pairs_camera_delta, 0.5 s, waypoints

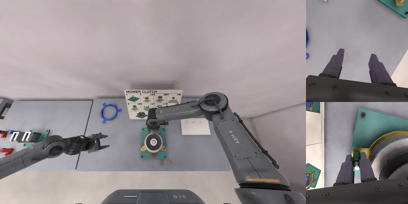R 4 212 806, 0 39 92, 38 85 -36, 18. L -320 269 693, 33 26 91, 34 87 -37, 55. Base. Head 0 67. Camera 901, 0 -39 -92

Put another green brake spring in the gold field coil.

R: position x=+0 y=-1 z=-2 grip=+15 | L: position x=+0 y=+0 z=+0 | base forward=+0 left=+0 turn_left=+0.0
